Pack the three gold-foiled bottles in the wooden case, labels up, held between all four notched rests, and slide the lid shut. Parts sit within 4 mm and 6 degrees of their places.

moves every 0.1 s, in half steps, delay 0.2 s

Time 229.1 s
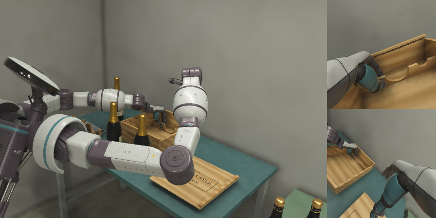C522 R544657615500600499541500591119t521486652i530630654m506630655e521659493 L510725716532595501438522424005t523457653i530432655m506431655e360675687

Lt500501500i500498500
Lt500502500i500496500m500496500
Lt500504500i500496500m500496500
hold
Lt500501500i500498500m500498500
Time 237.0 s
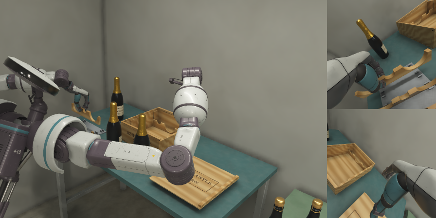C522 R544657615500600499541500591119t521486652i530630654m506630655e521658493 L379701717499600500431499427007t522455653i530428654m505427654e247656678

hold
L521482492496500502500
L544464482495500504500
L568444474494500506500
L581434468494500506500e586454539
L590430464491500506500e599446538
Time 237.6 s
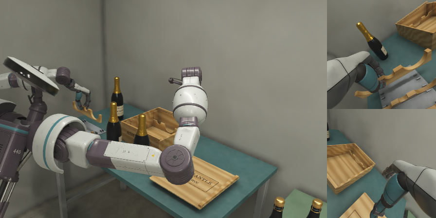C522 R544657615500600499541500591119t521486652i530630654m506630655e521658493 L382698716498600498431497428007t522455653i530428654m505427654e251654680

L593434464493498507500e606446535
L599446462493498507500e610452531
L602452460493500507500e618456526
L606462458490500508500e619458520
L608472459490500508500e627466515
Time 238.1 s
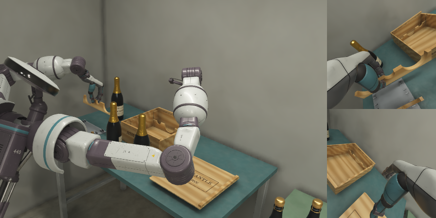C522 R544657615500600499541501591119t521486652i530630654m506630655e521658493 L405681707492599491432488427007t522455653i530428654m505427654e277642690

L610478460490500508500e627468508
L611480458490500508500e624472501
L609482457490500508500e626472494
L611484458493500507500
L611490458493500507500
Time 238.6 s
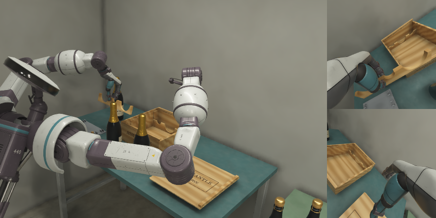C522 R544657615500600499541501591119t521486652i530630654m506630655e521658493 L432674696484597482434476429007t522455653i530428654m505427654e309632693

L610500455493500507500e624494478
L607516456493498507500e621494472
L606526458494498506500e616502468
L604538458495500504500e609518469
L597546461498500503500e601520466
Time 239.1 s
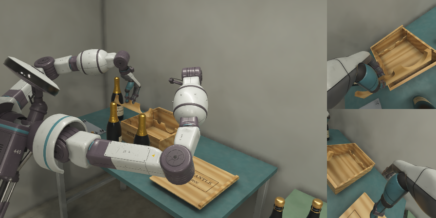C522 R544657615500600499541501591119t521486652i530630654m506630655e521658493 L461673684476594475436466431007t522455653i530428654m505427654e342629688

L577556470498500503500e581528472
L553556479e555528483
L525550490e526524495
L507538497
L499522502
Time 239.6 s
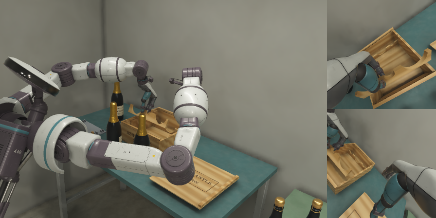C522 R545658615500600499541501591119t521486652i530630654m506630655e521658493 L483685675472592472438460432007t522455653i530428654m505427654e366635680

hold
hold
hold
L497506498
L494514499498498499500
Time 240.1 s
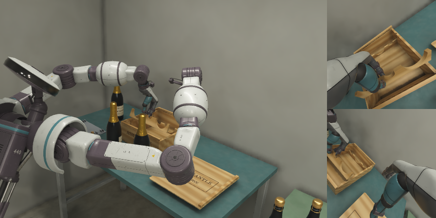C522 R544657615500600499541500591119t521486652i530630654m506630655e521659493 L484690675473592472438461432007t522455653i530428654m505427654e366637680

L494522501
L496524502499500497500
L497522501
L497516501
L500508500
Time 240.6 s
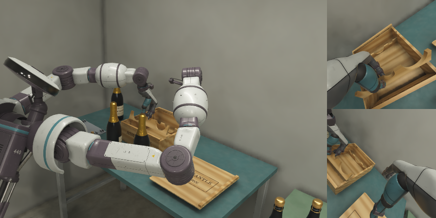C522 R544657615500600499541501591119t521486652i530630654m506630655e521659493 L483694675474592471438461432007t522455653i530428654m505427654e365640682

hold
hold
hold
L499502502497500501500
L495504504
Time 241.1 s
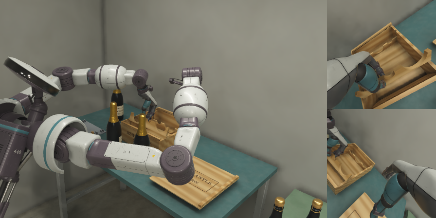C522 R544657615500600499541501591119t521486652i530630654m506630655e521659493 L483696675474592471438462432007t522455653i530428654m505427654e364641682

L495506504
L496506502
L500506500
L500506500502500501500t503478492i499516494m501508496
L502508501
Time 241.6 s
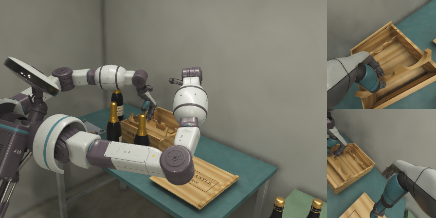C522 R544657615500600499541501591119t521486652i530630654m506630655e521659493 L482697675474592470438461432007t522455653i530428654m505427654e364642683

L503506502
L504506505
L504504505
L504504505e499492497
L503500502502500497500e497494501
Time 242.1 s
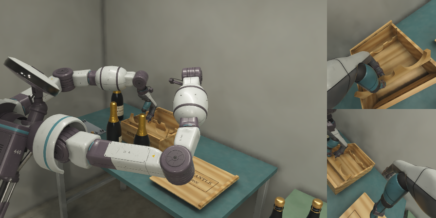C522 R544657615500600499541501591119t521486652i530630654m506630655e521659493 L483699676474592471438461432007t522455653i530428654m506428654e365643683

L498498499510498492500e482490506
L493502493516498486500
L492496490522500480500
L487502490523500479500
L487502487524500477500
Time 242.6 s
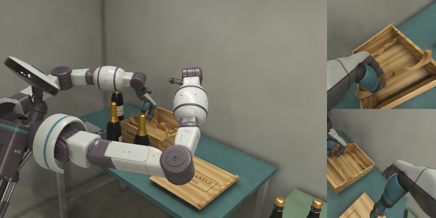C522 R544657615500600500541500591119t521486652i530630654m506630655e521658493 L483699676480596478436470429007t522455653i529428654m506427654e362641684

L487504487524500477500
L488506485523500479500e466486509
L490506486520500482500e472486506
L494504491512500489500
L498500496
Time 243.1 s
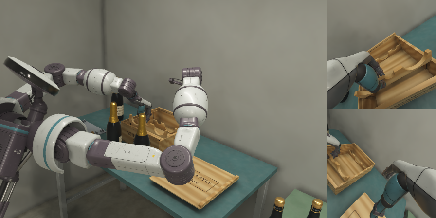C522 R544657615500600499541500591119t521486652i530630654m506630655e521659493 L480700673499600499433498426007t522455653i529428654m506427654e352638687

hold
hold
L500508500501500503500t503480493i500514495m500507497
L500516500503498502500t502484495i500511496m500506498
L500528500t502487496i500510497m500505498
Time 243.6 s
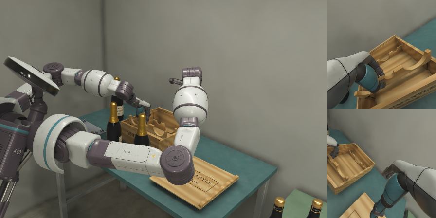C522 R544657615500600499541501591119t521486652i530630654m506630655e521659493 L480700672503600502433503426007t522455653i530428654m506427654e349637688

L500536500t502489497i499508497m501504498
L499542502494500506500t502490497e508516503
L501546503489500510500t501491498i499507498
L502546504487500513500t501492498i500506498m500503499
L500550504487500513500i500505499
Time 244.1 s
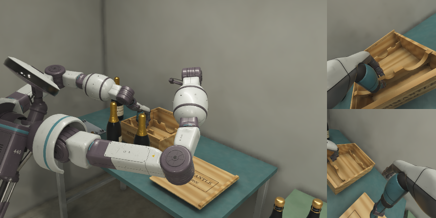C522 R544657615500600499541501591119t521486652i530630654m506630655e521659493 L479709672499600501433500426008t522456653i529428654m506427654e351641688

L498546503490498508500t501492498m500502500
L497540501
L497532501i500505498e502510501
L497526501t500493498
L499518502
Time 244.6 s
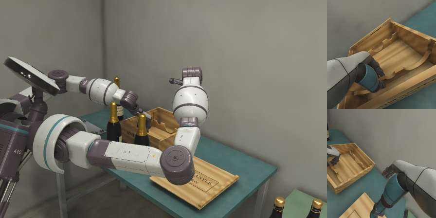C522 R544657615500600499541501591119t521486652i530630654m506630655e521659493 L479720673492599493434490426009t522457654i529428655m506427654e354648688

L499514502498500499500t500495498i500504499m500502499
Lt500498500i500501500m500501500
Lt501500500i500499500m500499500
Li500499500m500499500
Lt500501500i500499500m500499500
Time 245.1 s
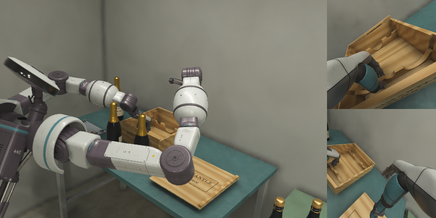C522 R544657615500600499541500591119t521486652i530630654m506630655e521659493 L479724673493599493434490426010t522458654i530427655m506427655e354649689

Lt500501500i500499500m500498500
Lt500503500i500497500m500496500
Lt500505500i500495500m500495500
Lt499504499i500496500m500497500
Lt499502499i500498500
Lm500501500
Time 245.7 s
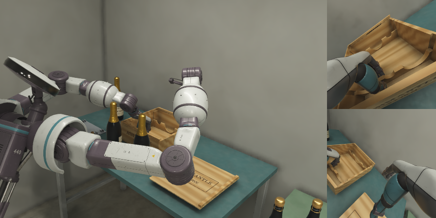C522 R544657615500600499541501591119t521486652i530630654m506630655e521659493 L479724673493599493434490426019t522462654i530423655m506421655e354650689

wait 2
L500490500
L501474498
L501450498
L498430499e496462495
Re498500499 L500414500e493452493
